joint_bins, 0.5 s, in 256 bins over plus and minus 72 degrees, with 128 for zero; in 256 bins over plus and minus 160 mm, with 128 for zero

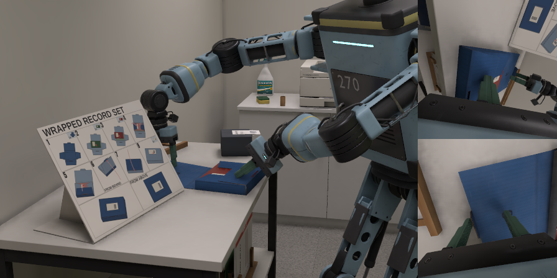R joints 96 48 -106 62 100 -69 -33, 535 -433 34, -8 6 -99, -70 71 10, 70. L joints 76 0 -106 97 6 -61 -12, 380 -190 45, 56 -55 -62, 43 -45 78, 0. Torso joints 477. Base. Camera 1131 1269 564, -40 -89 -24, -91 41 -1

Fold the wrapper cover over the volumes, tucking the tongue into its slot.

127 127 124 127 130 132 128 163 128 128 128 128 128 128 128 0 128 128 128 128
